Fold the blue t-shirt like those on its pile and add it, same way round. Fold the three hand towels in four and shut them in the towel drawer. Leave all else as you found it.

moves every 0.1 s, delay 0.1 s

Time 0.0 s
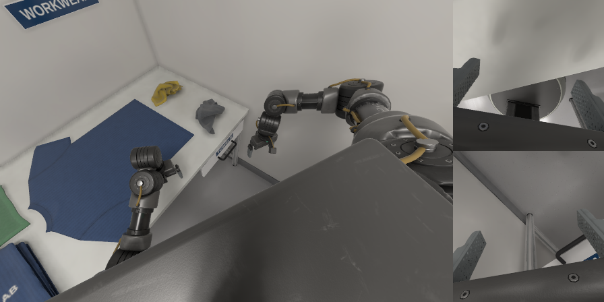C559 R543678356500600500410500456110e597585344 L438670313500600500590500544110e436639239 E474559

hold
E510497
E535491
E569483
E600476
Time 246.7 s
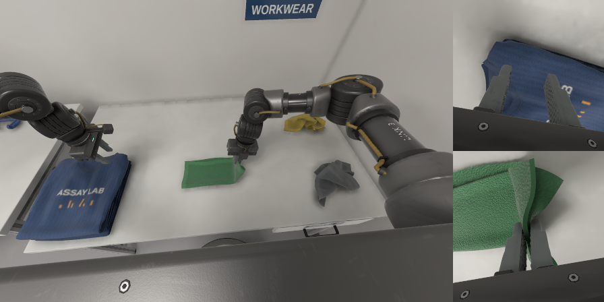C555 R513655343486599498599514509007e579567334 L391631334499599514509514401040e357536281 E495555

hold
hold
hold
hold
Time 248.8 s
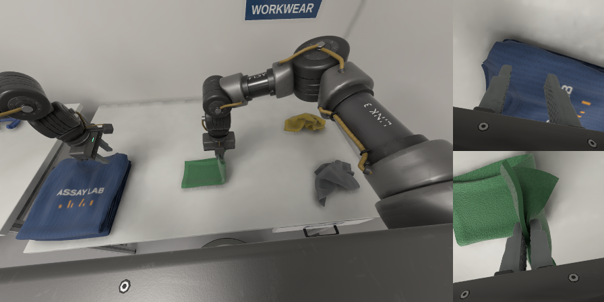C555 R493643341500600500600500509007e547548335 L391631334499599514509514401040e357537281 E495555

R477508498
R478510498
R478511497
R479513497
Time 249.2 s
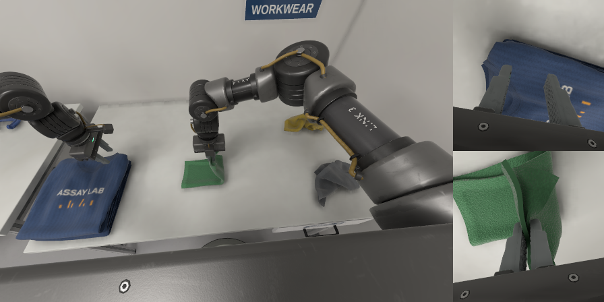C555 R485646340500600500600500509007e540551333 L391631334499599514509514401040e357537281 E495555

R479513498
R480514498
R480515498
R480517498
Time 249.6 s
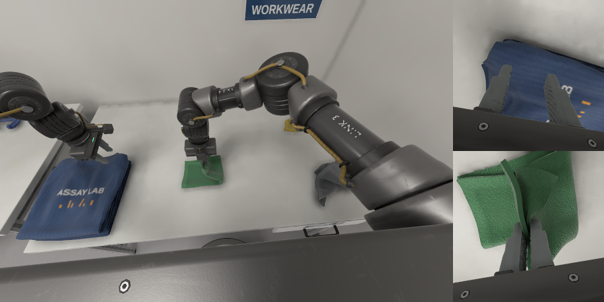C555 R477651339500600500600500510007e531555330 L391631334499599514509514401040e357537281 E495555

R480519498
R481520498
R482520498
R485518498
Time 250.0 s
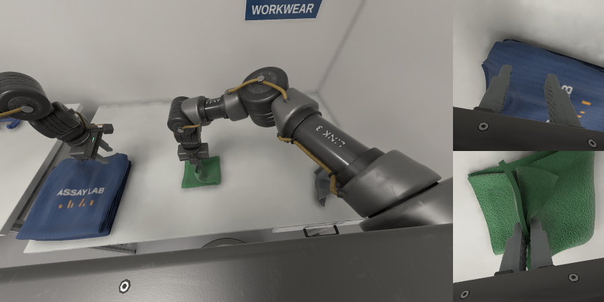C555 R470657339500600500600500509007e523561326 L391631334499599514509514401040e357537281 E495555

R486516498
R487514499e485520487
R486513500e489535483
R493510500e495536487
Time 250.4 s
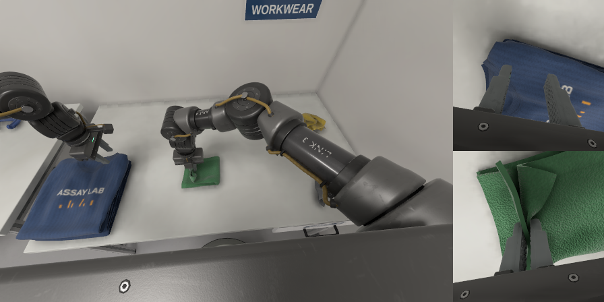C555 R464664338500600500600500510007e516567321 L391631334499599514509514401040e357537281 E495555

R499507498
hold
R501500500
hold
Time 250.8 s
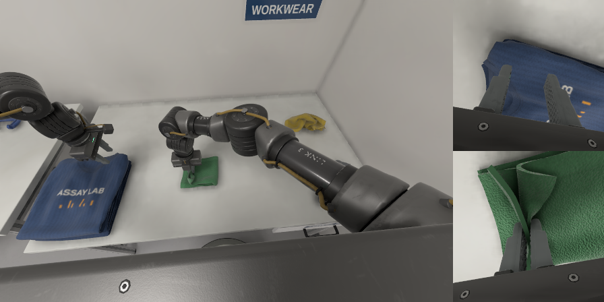C555 R462667338500600500600500510007e515576318 L391631334499599514509514401040e357537281 E495555

hold
hold
hold
hold
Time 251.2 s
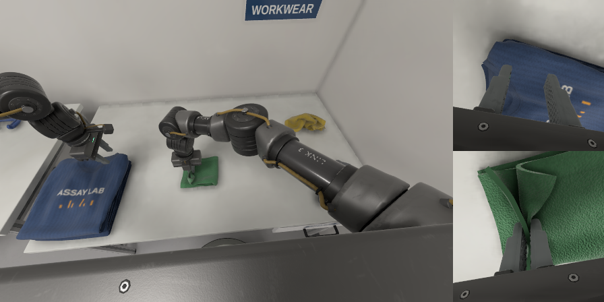C555 R462667338500600500600500510007e515576318 L391631334499599514509514401040e357537281 E495555

hold
R497500500500500502508
R494499500499500504523
R491499499499500506500
R491499499499500506521
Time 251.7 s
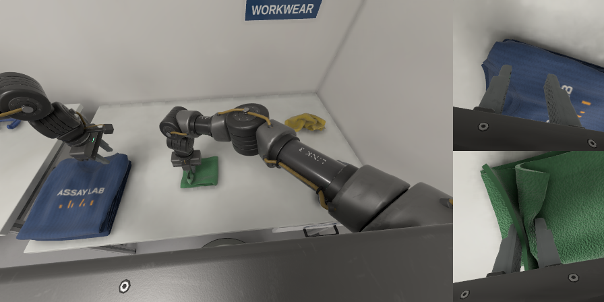C555 R461667338497600500600503509024e516576318 L391631334499599514509514401040e357537281 E495555

R490499499500500506500
R489498499500500506500
R488499499499500507500
R487499499499500508500
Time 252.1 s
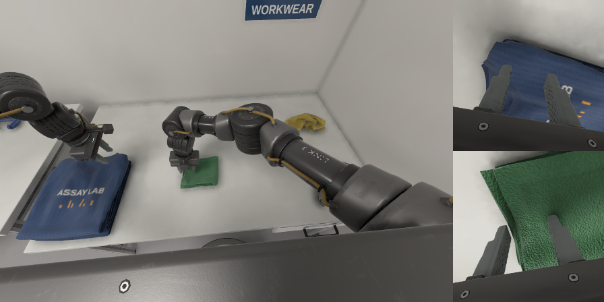C555 R457666337490599499599510510045e518577320 L391631334499599514509514401040e357537281 E495555

R486499499499500508500
R485498498499500508503
R485499498499500508500
R486499498499500509503
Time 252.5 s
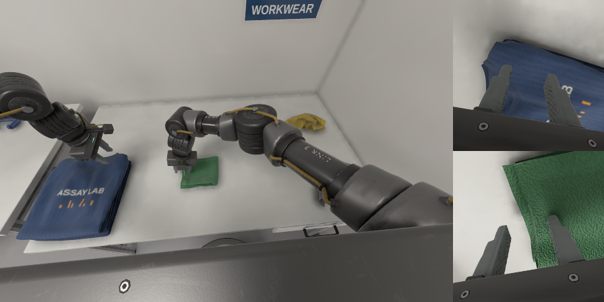C555 R452666337480598498598520509047e520578320 L391631334499599514509514401040e357537281 E495555

R489499499500500509500
R492497500500500508500
R496494500500500505500
R499489500
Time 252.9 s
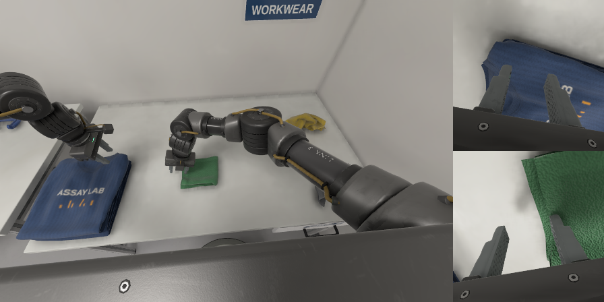C555 R447665337469595497595531509050e525581322 L391631334499599514509514401040e357537281 E495555

R501482499
R503476500
R505470501
R507469501
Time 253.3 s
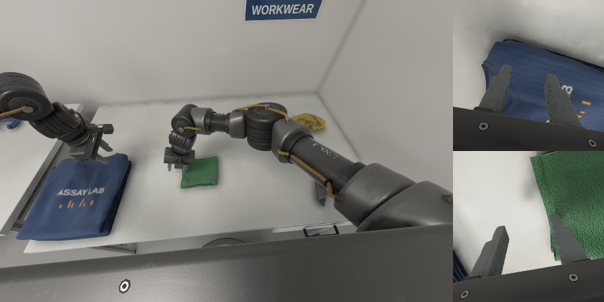C555 R448659337468595497594532509050e527578324 L391631334499599514509514401040e357537281 E495555

R505477500
hold
hold
R500500500
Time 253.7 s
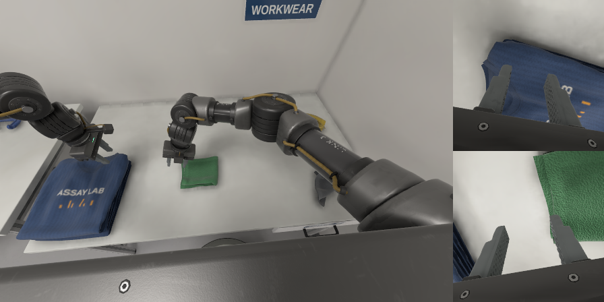C555 R449651337468595497594533509050e530574327 L391631334499599514509514401040e357537281 E495555

hold
R501498500 L501498500
R501493500e501496500 L501492500e500493500
R501485500e501488500 L500485500e500486500
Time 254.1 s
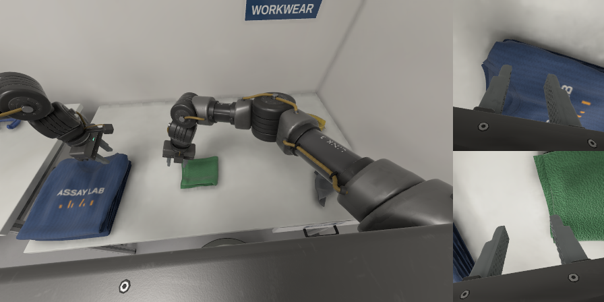C555 R450650337468595497594532509050e530574327 L391631334499599514509514401040e357537281 E495555

R500477500e500480500 L500477500e499478499
R500472500e500475501 L500473499e499475499
R500474499e500475501 L500473499e500476499
R500476499e500477500 L500475500e500478499
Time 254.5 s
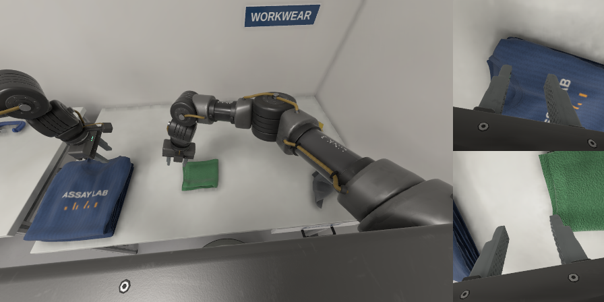C555 R450649337468595497594532509050e530573327 L391629334499599514509514401040e357536281 E495555

R500478500e500478500 L500478500e500479500
R500479500e500479500 L500479500e500479500
R500480500e500480500 L500481500e500479500
R500482499e500481500 L501481500e500481500
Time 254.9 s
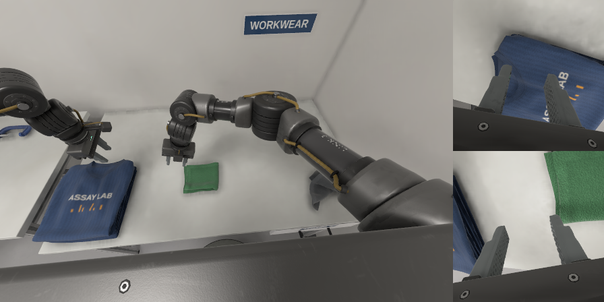C555 R450649337468595497594532509050e531573327 L391629334499599514509514401040e357536281 E495555

R500482500e500482500 L501482500e500482500
R500483500e500483499 L501483500e500483500
R500481500e500481499 L500482500e500481500
R500479500e500479499 L500479500e500479500
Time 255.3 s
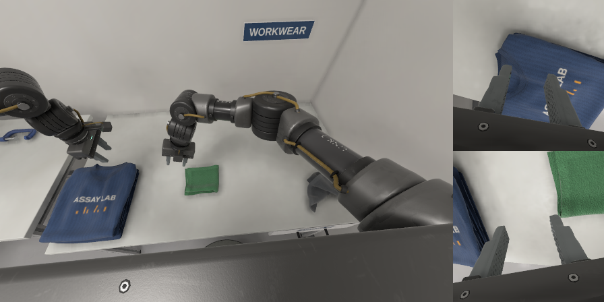C555 R449649337468595497594532509050e530573327 L391629334499599514509514401040e357536281 E495555

R501481500e500479499 L500480500e500479500
R501488500e500486499 L500487499e500484501
hold
R500499500
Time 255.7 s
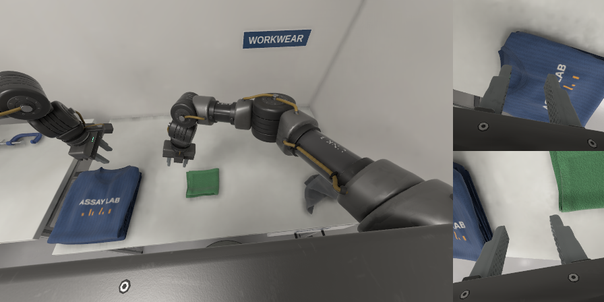C555 R450651337468595497594532509050e530574327 L391631334499599514509514401040e357537282 E495555

hold
hold
hold
R519500499500504498500
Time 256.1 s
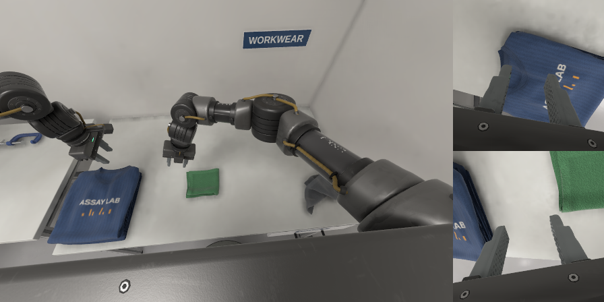C555 R450651337468595497594532509050e530574327 L391631334499599514509514401040e357537281 E495555

R538501499500507495497
R552503499501510494500 L501500500
R552503498501509494497e536495512
R553504495500510493500e535491511
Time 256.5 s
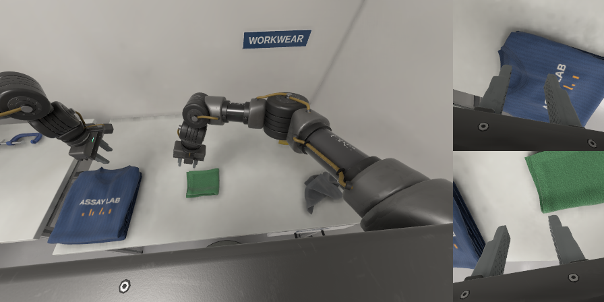C555 R465652336474596502596526499045e543575330 L391631334499599514509514401040e357537281 E495555

R552504494500509493500e531483511
R551505492500510493500e530481510
R551506492500510493500e527482508
R552506491500510493500e528486506
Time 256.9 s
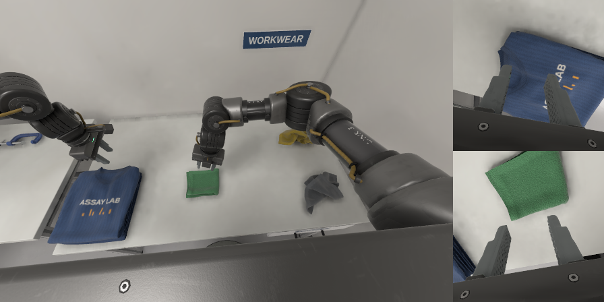C555 R482653334481598505597519489045e552571334 L391631334499599514509514401040e357537282 E495555

R553507490500509493496e526485505
R553507489500509493500e525490503
R552507488501510492495e523493502
R552507488501510492500e522490502
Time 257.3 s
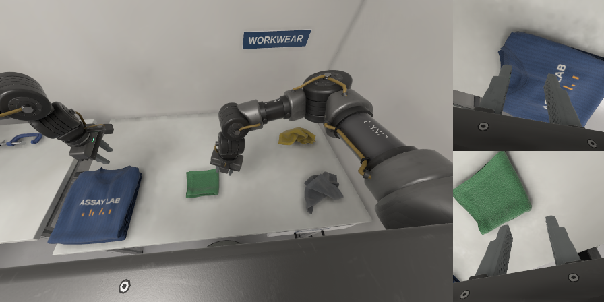C555 R501656331490599507597511476040e562566336 L391631334499599514509514401040e357537281 E495555

R552507488501510493500e521490501
R552508487501511497500e532495499
R552509485502513500500
R553510484504515503500
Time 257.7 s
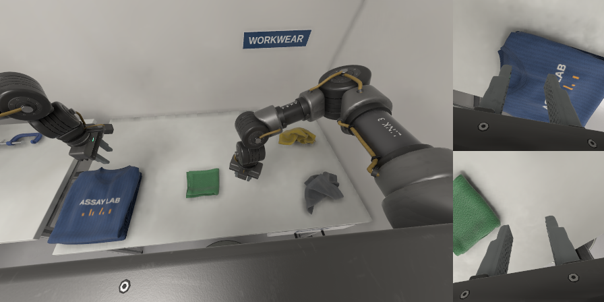C555 R524659325498599510592506461040e577563335 L391631334499599514509514401040e357537281 E495555

R555511482504515503497
R556512480504515503500
R556513479504515503500
R555514477505515503500
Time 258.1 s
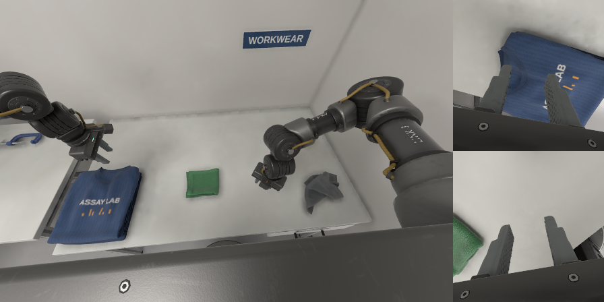C555 R544663318496599516582512444037e597569330 L391631334499599514509514401040e357537281 E495555

R555514476505515503500e560517468
R554515474504515504500e563515459
R552516474504515504500
R548517473504515504500
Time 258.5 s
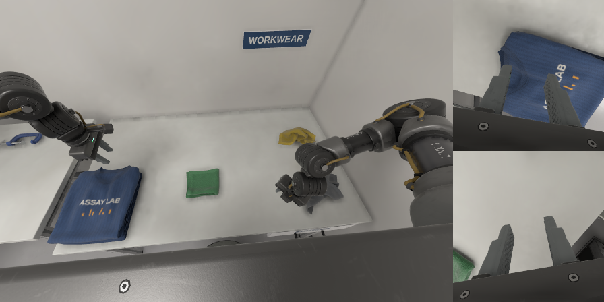C555 R564669309495597523569520430037e621575315 L391631334499599514509514401040e357537281 E495555

R545517472505515503497
R541518471505515504500
R537517472505514504500
R532516473505512504500
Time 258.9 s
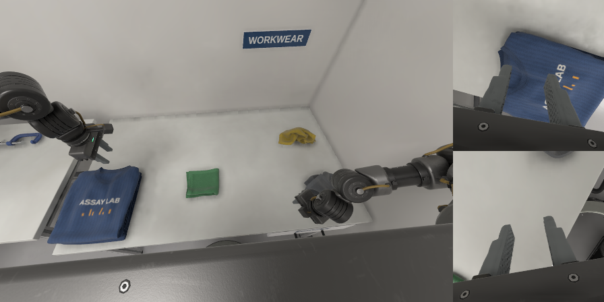C555 R580676298496596529553526419034e644580287 L391631334499599514509514401040e357537281 E495555

R527514475505509504500
R525515474506508504500
R525517471507508505500
R527521466507509505500e504513466
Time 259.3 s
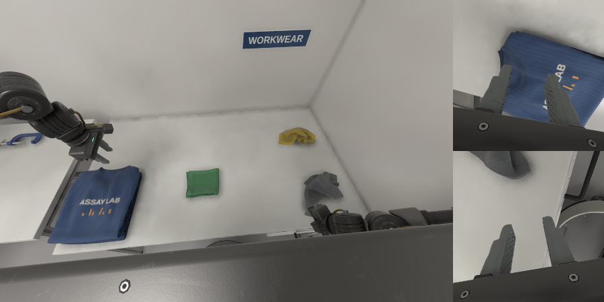C555 R590682287496594534541533415034e652582265 L391631334499599514509514401040e357537281 E495555

R527523463507509505500
R524524463508510505500
R521525465508510505500
R517526471507510506500
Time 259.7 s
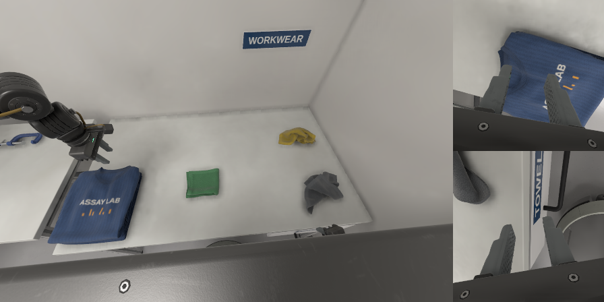C555 R599690275495591542530541414034e652587258 L391631334499599514509514401040e357537281 E495555

R514527479506509505500
R511528486506509505500
R508529492505507504500
R507530496505505503500
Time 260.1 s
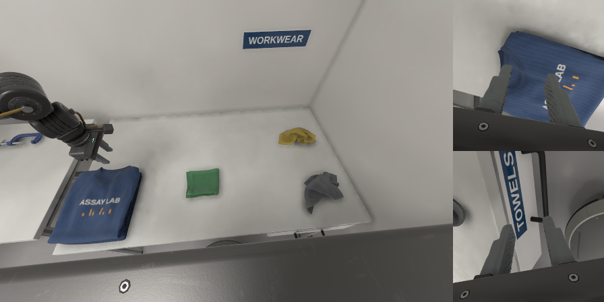C555 R604700267495587550517550415034e649595252 L391631334499599514509514401040e357537281 E495555

R506531498504504503500e485525497
R505533498504504503500
R503533500504504503500
R502528500503503502500
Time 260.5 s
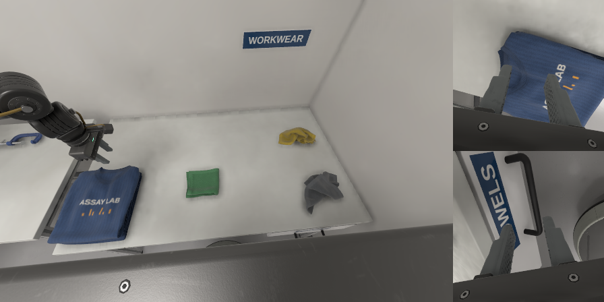C555 R607713266494583555509556417034e642607249 L391631334499599514509514401040e357537281 E495555

R501516500
hold
hold
R500500500
R500501501
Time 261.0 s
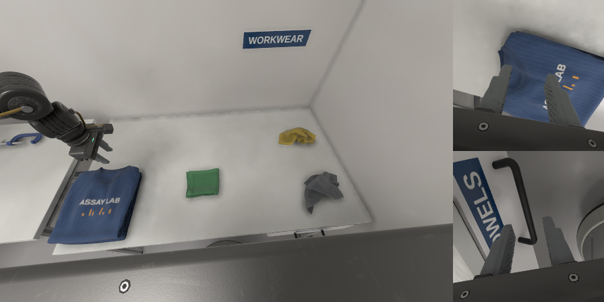C555 R607717266494582557507557418034e640610248 L391631334499599514509514401040e357537281 E495555

R499509507
R498518514
R498524518
R499524518
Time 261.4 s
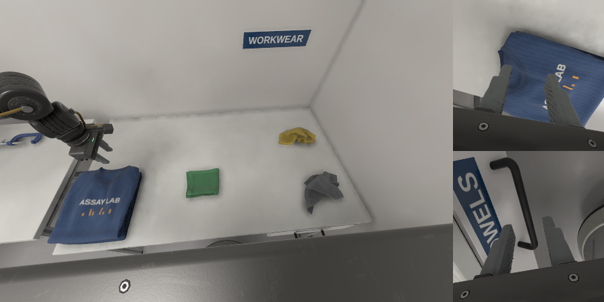C555 R607722270494582557507557418034e638612249 L391631334499599514509514401040e357537282 E495555

R499521515
R499518513
R499514511
R499512509
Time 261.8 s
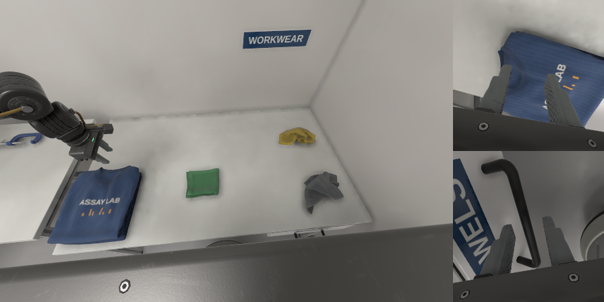C555 R606729275494582557507557418034e634616251 L391631334499599514509514401040e357537281 E495555

R499508506
R500505504
R500502502
hold
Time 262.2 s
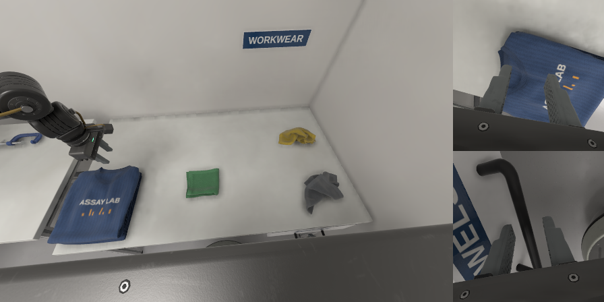C555 R606732278494582557507557418034e631618251 L391631334499599514509514401040e357537281 E495555

hold
R500500500500500500466
hold
hold
hold
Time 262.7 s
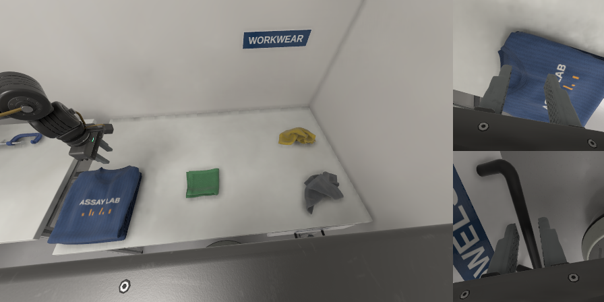C555 R606732278494582557507557418017e631618252 L391631334499599514509514401040e357537281 E495555

hold
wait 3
R500501496
R500501492
R500501489
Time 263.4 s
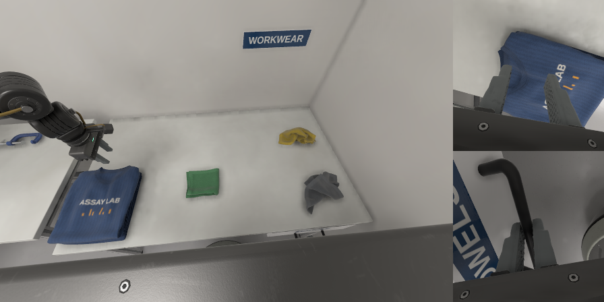C555 R606732278494582557508557418012e631619251 L391631334499599514509514401040e357537281 E495555

R501501487e497502496
R501501487e497502496
R501501485e497503494
R501501483
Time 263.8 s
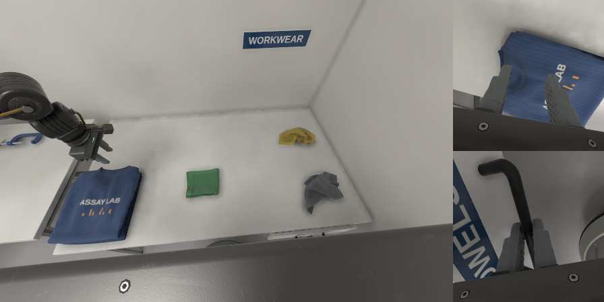C555 R606733274494582557508557418012e631619250 L391631334499599514509514401040e357537281 E495555

R501501480
R502500477
R502500475
R502500471
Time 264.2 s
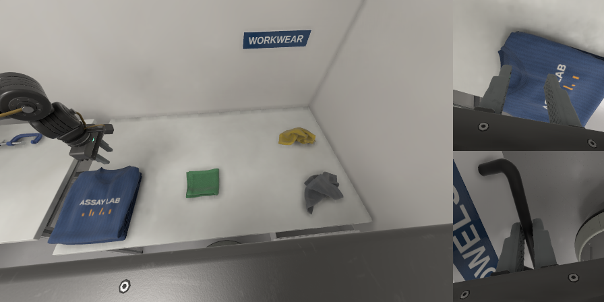C555 R607733268494582557508557419012e630620246 L391631334499599514509514401040e357537281 E495555

R502500469
R503500467
R503500466
R503500465e493505481
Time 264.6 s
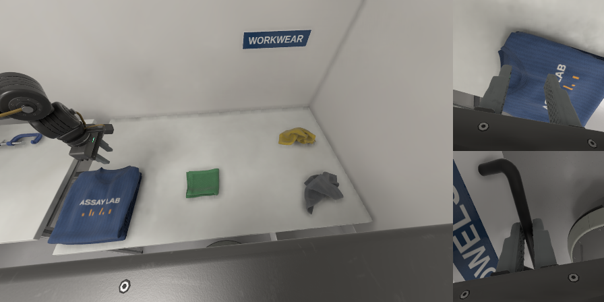C555 R608733257494582557508557419012e629621239 L391631334499599514509514401040e357537281 E495555

R503500465e492505481
R503500466e492505480
R502500467
R502500469
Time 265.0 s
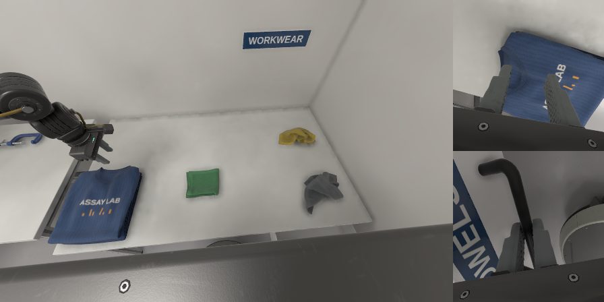C555 R609733245494582557508558419012e626623232 L391631334499599514509514401040e357537281 E495555

R502500471
R502500474
R502500476
R501500479
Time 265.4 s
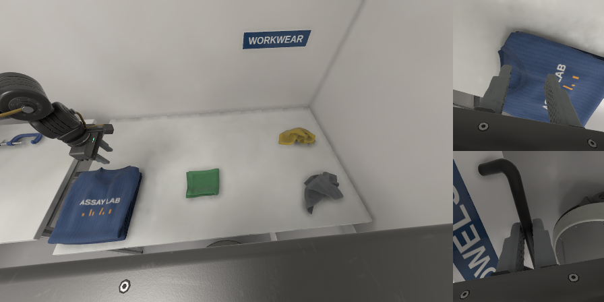C555 R610733234494582557508557419012e623624224 L391631334499599514509514401040e357537281 E495555

R501500482
R501500484
R501500487
R500500491
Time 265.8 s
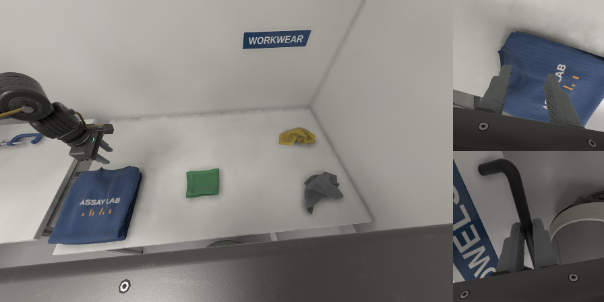C555 R611733227494582557508557418012e620624218 L391631334499599514509514401040e357537281 E495555

hold
hold
hold
R500500494
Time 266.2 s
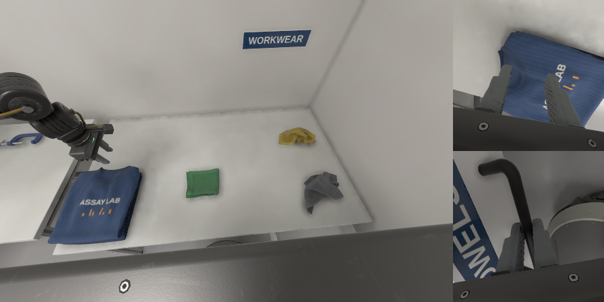C555 R611733226494582557508557418012e620624217 L391631334499599514509514401040e357537281 E495555

R500500489
R501500485
R501500485
R501500485
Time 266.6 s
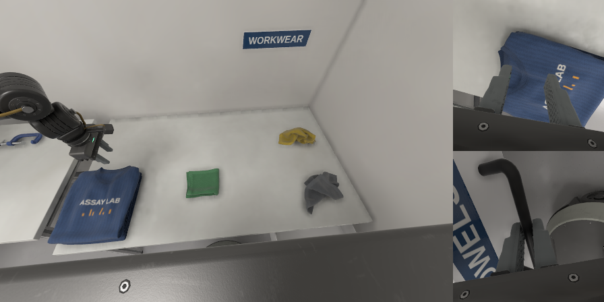C555 R611733222494582557508557418012e619624214 L391631334499599514509514401040e357537281 E495555

R501500485
R501500485
R501500485
R501500485
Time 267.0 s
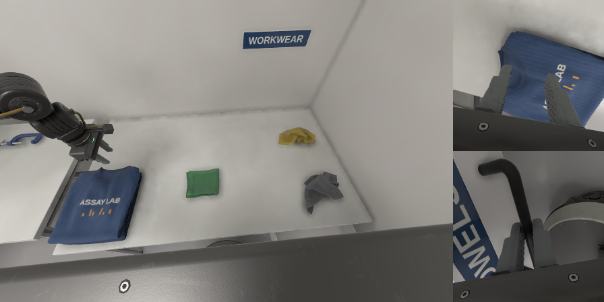C555 R612733217494582557508557418012e615625208 L391631334499599514509514401040e357537281 E495555

R501500486
R500500490
R500500495
hold
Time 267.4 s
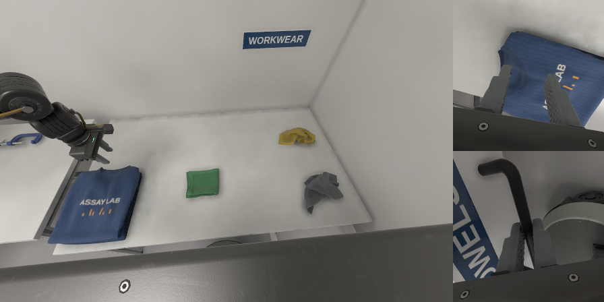C555 R612733213494582557508557418012e612625205 L391631334499599514509514401040e357537282 E495555

R500500499500501500500
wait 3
R499500500500501500510
R499500500500501500505
hold
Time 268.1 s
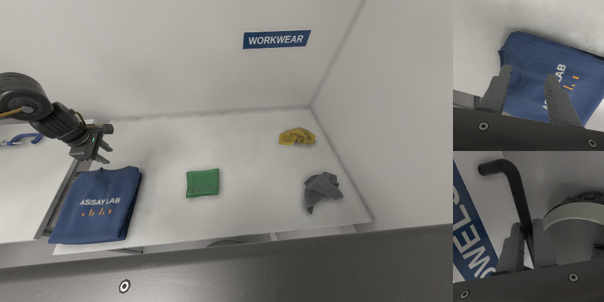C555 R612733213494582557508557418015e612625205 L391631334499599514509514401040e357537281 E495555

hold
hold
hold
R501500501500500500517
hold
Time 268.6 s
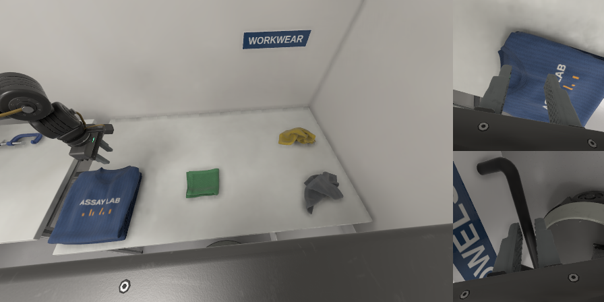C555 R612733213494582557507557418017e612625205 L391631334499599514509514401040e357537281 E495555

hold
hold
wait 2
R500497497
R501493494
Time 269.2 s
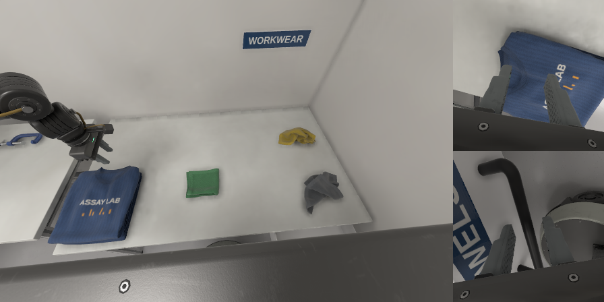C555 R612733213494582557507557418034e612625205 L391631334499599514509514401040e357537281 E495555

R501486488
R502478484
R501472482500500500503
R502468485
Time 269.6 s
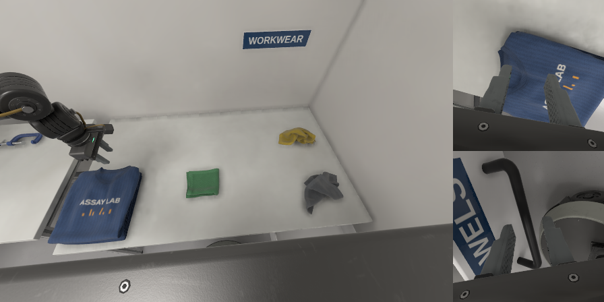C555 R612727208495582557507557418034e617621204 L391631334499599514509514401040e357537281 E495555

R501467491498499499504e531477504
R502466497495497498500e541470512
R501463504493495497503e547464519
R501460510491493497500e547460523
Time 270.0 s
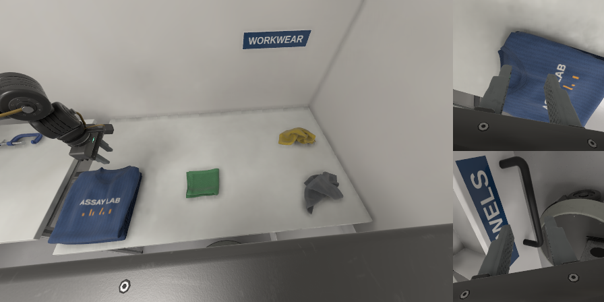C555 R613716205495584554509554416038e627614206 L391631334499599514509514401040e357537282 E495555

R500457513491493497500e544456523
R500457516491493497500e539455524
R499462519491494497504
R499466520491494497500
